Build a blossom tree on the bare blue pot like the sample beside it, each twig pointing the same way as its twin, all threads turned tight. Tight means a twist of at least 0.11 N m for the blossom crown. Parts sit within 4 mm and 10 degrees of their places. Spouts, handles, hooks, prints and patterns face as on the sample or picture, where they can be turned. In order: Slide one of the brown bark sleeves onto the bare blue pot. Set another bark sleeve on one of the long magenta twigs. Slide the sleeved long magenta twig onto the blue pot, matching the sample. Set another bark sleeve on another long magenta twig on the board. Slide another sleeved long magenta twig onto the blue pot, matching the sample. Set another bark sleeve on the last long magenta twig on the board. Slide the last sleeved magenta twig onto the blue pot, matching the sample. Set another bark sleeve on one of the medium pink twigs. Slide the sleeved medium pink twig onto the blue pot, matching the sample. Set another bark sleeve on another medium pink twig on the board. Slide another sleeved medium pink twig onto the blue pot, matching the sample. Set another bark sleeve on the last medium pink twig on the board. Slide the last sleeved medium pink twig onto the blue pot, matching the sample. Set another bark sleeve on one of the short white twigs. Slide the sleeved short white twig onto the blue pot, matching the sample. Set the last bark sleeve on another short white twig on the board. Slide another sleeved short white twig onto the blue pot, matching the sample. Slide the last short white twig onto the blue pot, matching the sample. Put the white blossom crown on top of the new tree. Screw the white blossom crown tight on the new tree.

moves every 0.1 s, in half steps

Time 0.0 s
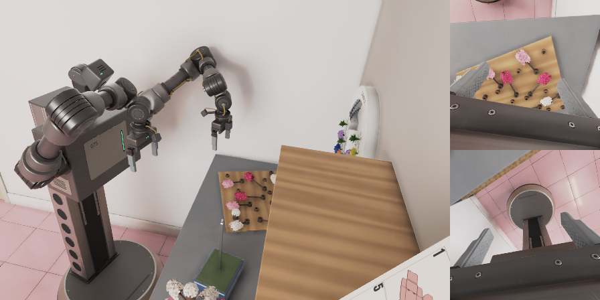C534 R432689513500600500452500412110e402610457 L503714590500600500548500588110e479635646

hold
R500496500 L500496500
R500488500e500488500 L500488500e500488500
R500476500e502476500 L500476500e500476500
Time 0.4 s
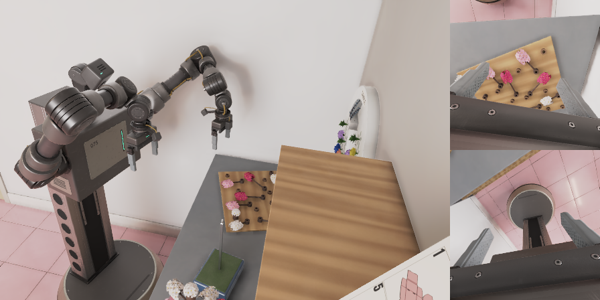C534 R432687513500600500452500412110e401610457 L503712591500600500548500588110e478634646

R498464500e502464500 L498464500e502464500
R498456500e500458500 L498456500e500458500
R500446500e494450501 L500446498e498452499
R500446500e494450501 L500446498e498450499
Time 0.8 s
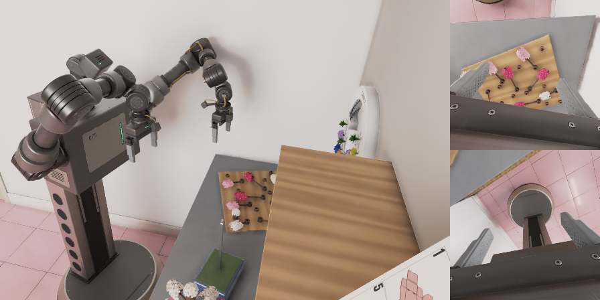C534 R432678513500600500452500412110e401601457 L503702590500600500548500588110e478625646

R500454498e498454500 L498452500e500454500
R500454498e500454500 L500454500e500454500
R500454500e500456500 L500454500e500454500
R500454500e498456500 L500454500e500454500
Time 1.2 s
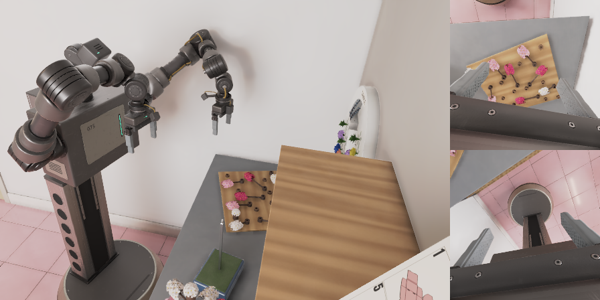C534 R432668513500600500452500412110e401592457 L503692590500600500548500588110e478616646

R498458500e500456500 L500458500e500458500
R498458500e500458500 L500458500e500458500
R500458500e502458500 L500460500e500458500
R500458500e502458500 L500458500e500458500
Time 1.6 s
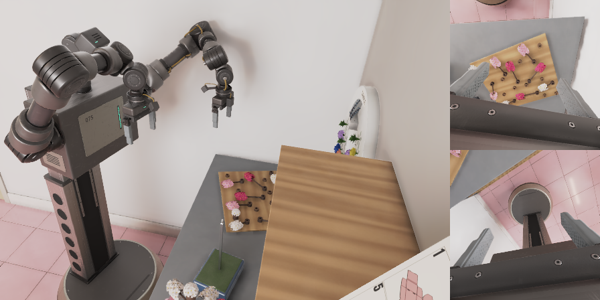C534 R432659513500600500452500412110e401583457 L503684591500600500548500588110e478607646

R500458500e502458500 L500458500e502458500
R500458500e500456500 L500456500e500458500
R500456500e500456500 L498456500e500456500
R500456500e500456500 L498454499e500456500
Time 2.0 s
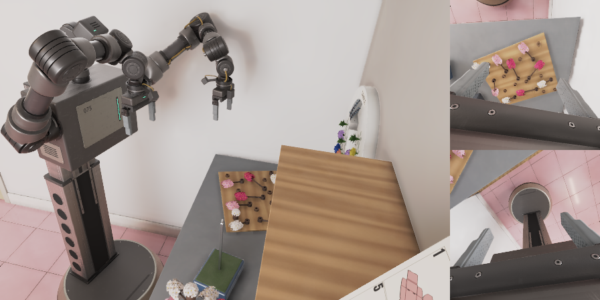C534 R432650513500600500452500412110e401574457 L503675591500600500548500588110e478598646

R500456500e500458500 L500456498e500456500
R500458500e500458500 L500458500e500458500
R500466500e504462499 L500466500e502462501
R498478500e507470496 L500478500e504470501
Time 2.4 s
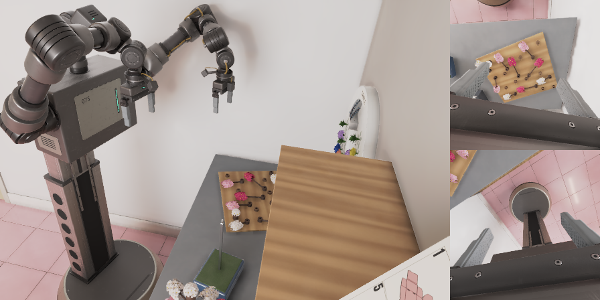C534 R432643513500600500452500412110e401565457 L503667590500600500548500588110e478589646

R500490498 L500490500
R500498498 L500498500
hold
hold
hold
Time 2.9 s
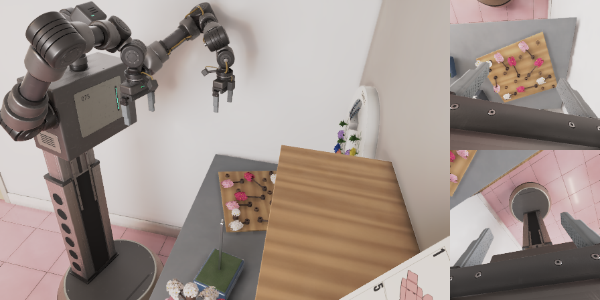C534 R432642513500600500452500412110e402563457 L503666590500600500548500588110e479588646

hold
B500500497
B500500486
B500500469
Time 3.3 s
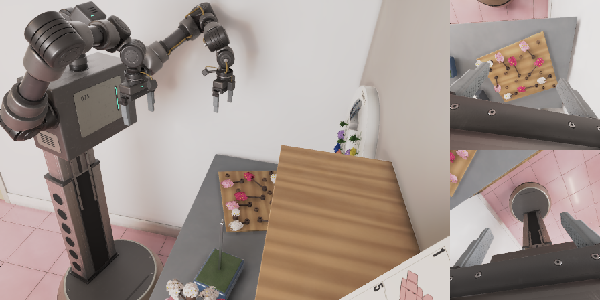C534 R432642513500600500451500413110e400563456 L503666589500600500549500587110e480588645

L499498496 B500500452
L498498492 B500500440
L498498492 B500500433
B500500431
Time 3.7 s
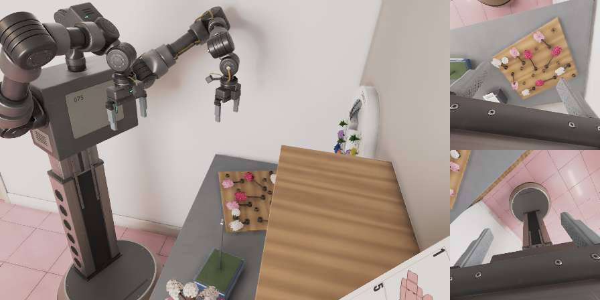C534 R424642501500600500437500422110e384563452 L507666565500600500563500578110e493587624

R498498500 B500500433
R499498502 B500500440
B500500451
B500500468
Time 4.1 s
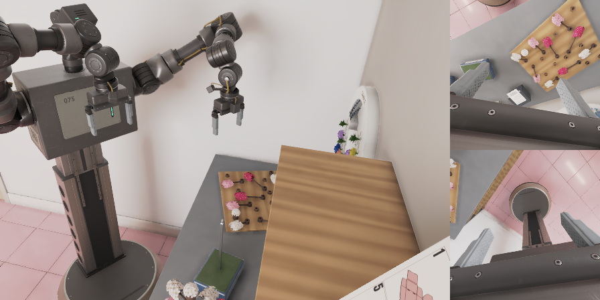C534 R414642491500600500424500435110e366563449 L507666539500600500576500565110e504587599

B500500485
R503500503 L501500506 B507500503
B520500521
B536501538
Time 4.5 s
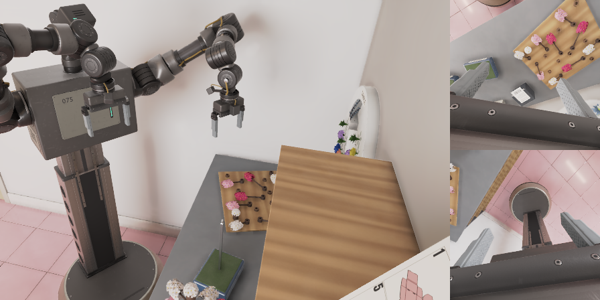C534 R415641489501600500424500435110e368563447 L508665537501600500576500565110e507588596

R513504493 L511506493 B547502550
R514504490 B554503556
L508504498 B554503555
B548502548
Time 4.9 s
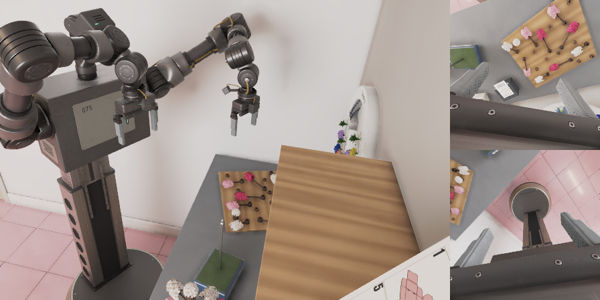C534 R441642481500600500435500424110e399563433 L526667543500600500565500576110e512588603

B534501534
R487496507 L489494505 B519501520
hold
L489494499
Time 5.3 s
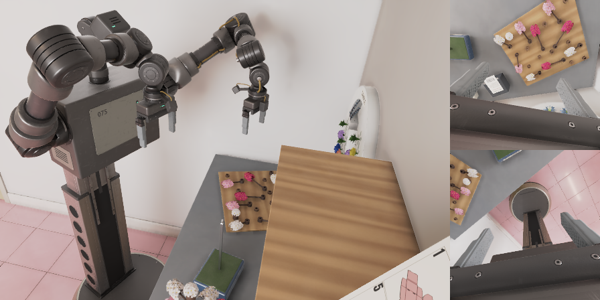C534 R452642480500600500440500420110e414563429 L533667547499600500560500580110e515588606

L491494498
hold
hold
hold
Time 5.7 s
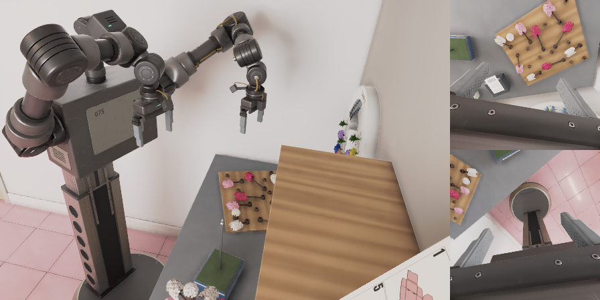C534 R451642480500600500440500420110e413563429 L531666547500600500560500580110e515588606

R500500500
L496498501
hold
hold
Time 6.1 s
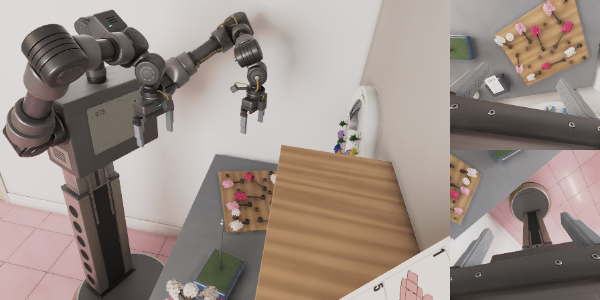C534 R451642480500600500440500420110e413563429 L531666547500600500560500580110e515588606

R495500487500504500500 L502516500500506502460
R486500470500508500500 L504536499503512503460
R471500441500516500500 L506568499508526508460
R456500416500524500500 L507594496511538512460
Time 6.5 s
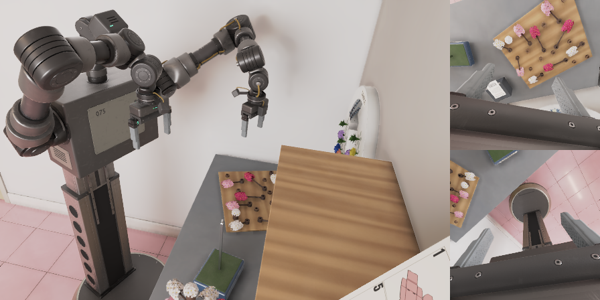C534 R448642475500600500436500423110e409564423 L532673548497600503567500574087e518590603

R445500394500532500500e419506421 L515612494516548513460e544538435
R440500383500534500500e395498427 L521616495517554512460e543538417
R437500380500536500500e386506430 L530616497519556510472e545552408
R436500382500534500500e387508442 L532608496518556508500e540564412
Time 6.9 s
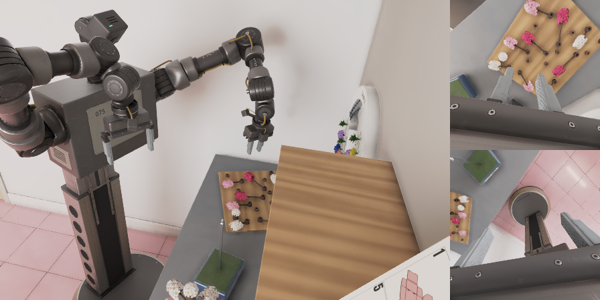C534 R436642452501600500419501441110e390565407 L537697546491598517589500545030e527600587

R436498384499534502500e386510454 L538602497520556507500
R438498384499536502500e387508467 L544598495522556505500e527568403
R442500393500534500500e400512478 L548592492521556501500e520572408
R449500402498530500500e412508487 L549588490520556499500
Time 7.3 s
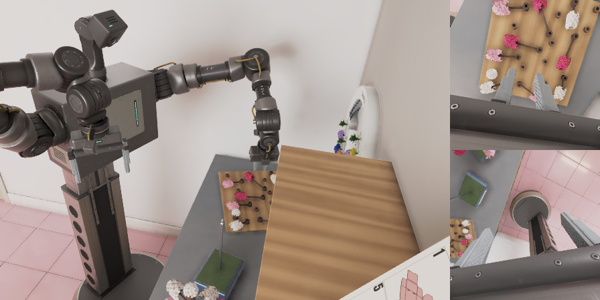C534 R424642428500600501407501462110e367568399 L545717546497594534600501507030e533614568

R464498429498520500500e438502499 L553584491522558497500
R477498456498512500500e464498503 L555580490521558495500e499576422
R491496482498506500500 L559578489521556493500e497584439
R499498494 L563576488520556491500e495590448
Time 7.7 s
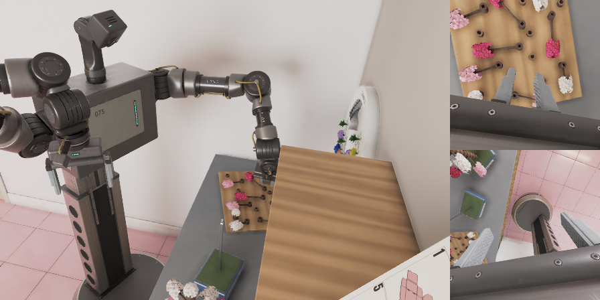C534 R418642418500600500404501472110e357569398 L556735543515588546595501467030e534629551

L565572486519556487500e491586463
L564570482517558485500e490590478
L560564483517554485500e489588488
L555554482513548484500e489572497
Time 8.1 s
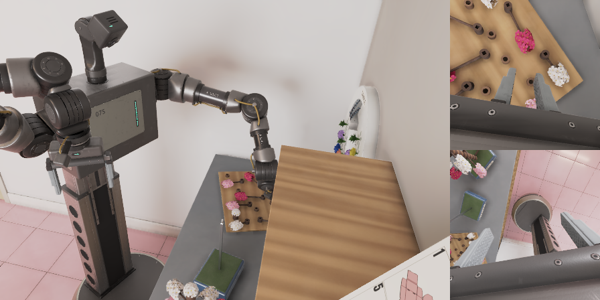C534 R418642417500600500404500472110e357569398 L568749541540579546575501434030e532648545

L542538487509534487500e491550506
L529522493504522491500
L515508494501512496500
hold
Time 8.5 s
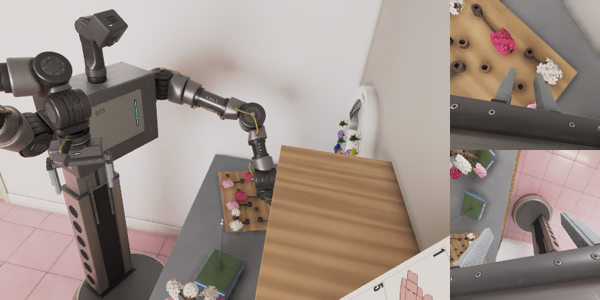C534 R418642418500600500404500472110e357568398 L575755539552575541562501421030e530655546

L500498498
hold
hold
L500512500e498520507
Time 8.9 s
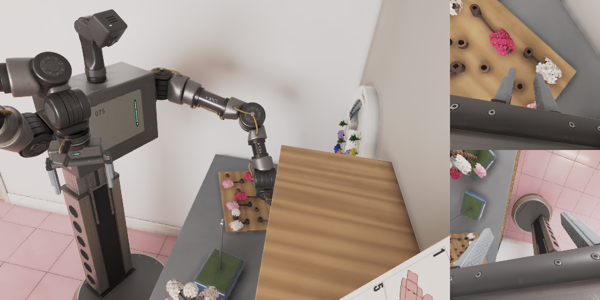C534 R418642417500600500404500472110e357568398 L574755539553574541561500421030e530655546

L498528499e494536508
L495550497e486556503
L495562495500500498500e480562495
L495556497e480554493
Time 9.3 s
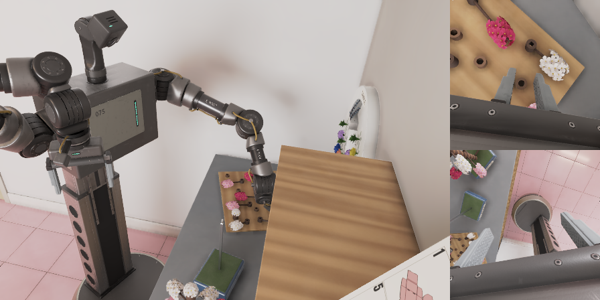C534 R418642418500600500404500472110e357569398 L574764538553574541562500421030e528665546

L498540499e484538496
L500524498e490524500
L498516500e495518503
Le498508500
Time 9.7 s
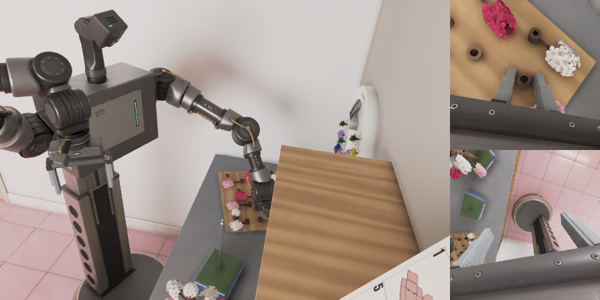C534 R418642418500600500404500472110e357568398 L574770538553574541562500421030e525671546

L500506502
hold
hold
L500502502
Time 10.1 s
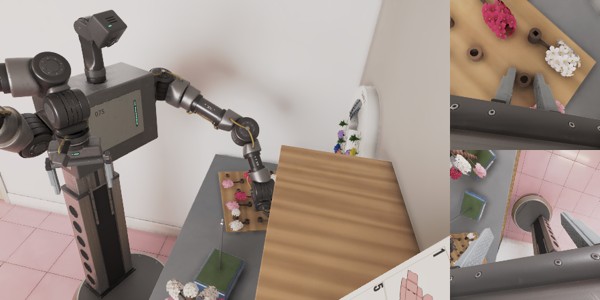C534 R418642417500600500404500472110e357568398 L574770538553574541562500421030e525671546

L500498502
hold
hold
hold
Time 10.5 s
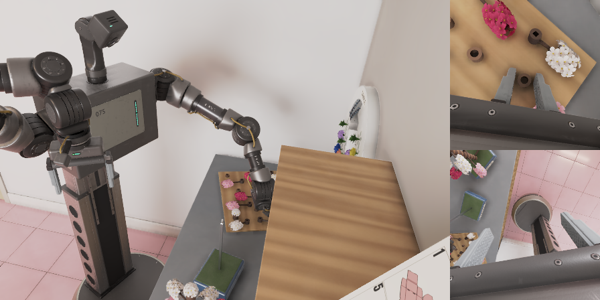C534 R418642418500600500404500472110e357569398 L574770538553574541562500421030e526671546

L500498498500500500488
hold
hold
hold
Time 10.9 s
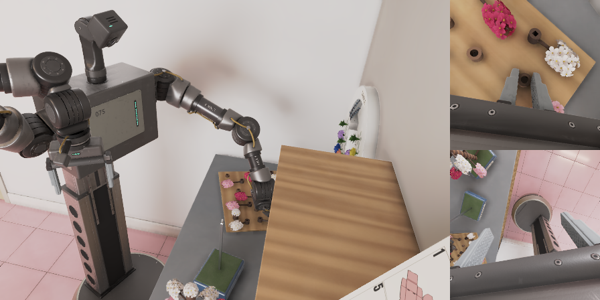C534 R418642417500600500404500472110e357568398 L574770538553574541561500421021e526670546

L498500500500500500496
hold
hold
hold
L500486502
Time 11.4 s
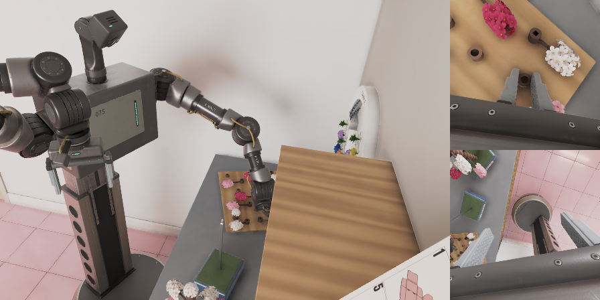C534 R418642417500600500404500472110e357568398 L573770538553574541561500421021e526670546

L500468500
L498444490500504500500
L490430476500510500500
L478430444500524500500
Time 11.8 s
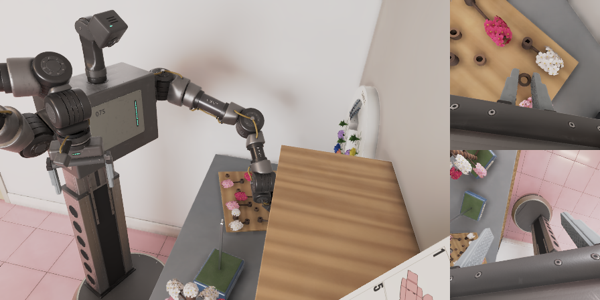C534 R418642418500600500404500472110e357568398 L572758534555574538557499418021e529663549

L464440414500538500500
L455444394502548500500
L449442387502552500500
L444440390500552500500
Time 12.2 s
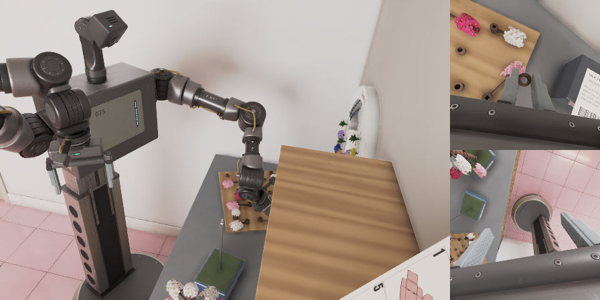C534 R418642417500600500404500472110e357568398 L563746513565574518527500404021e530654544

L440438393500552500500e497452464
R500498502 L437438396500552500500e497446462
L433436397500552500500e493438456
L429434404500550502500e489428455
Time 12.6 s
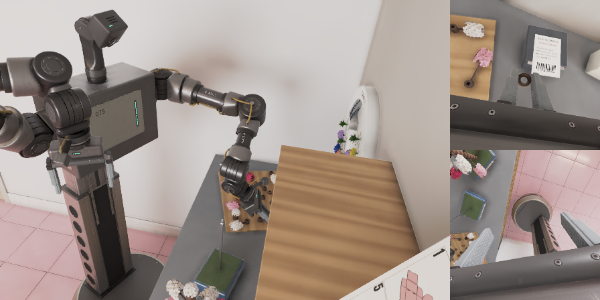C534 R418642418500600500404500472110e358568399 L550733491567574493490500401021e529644536

L423430408500550502500e488432462
L419428413500550500500e484436469
L416428420500548500500
L414426427500546500500
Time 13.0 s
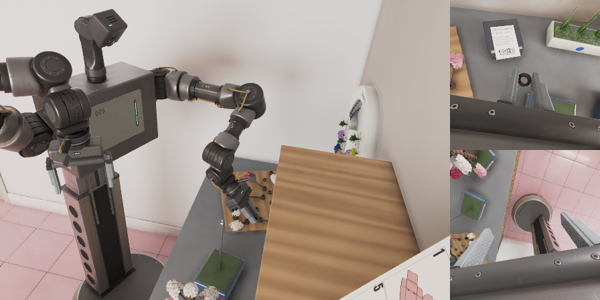C534 R418642418500600500404500472110e358568398 L533718474561574471457500410021e526630528

L407424433500546500500
L403420440500544500500e472424470
L401420449500542500500e466414469
L406426464500538502500e468422481
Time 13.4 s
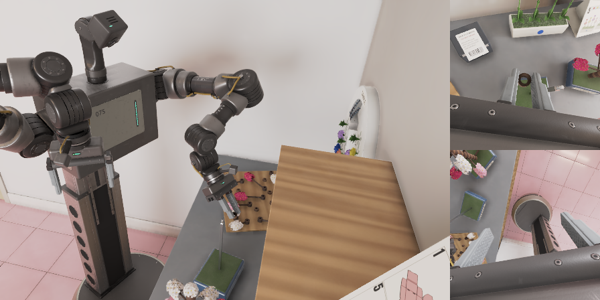C534 R418642417500600500404500472110e358568399 L513702462549574454431501427021e520616522

L417436473500532502500e474438488
L438452483500522502500
L463472491500512500500
L483486496500506500500
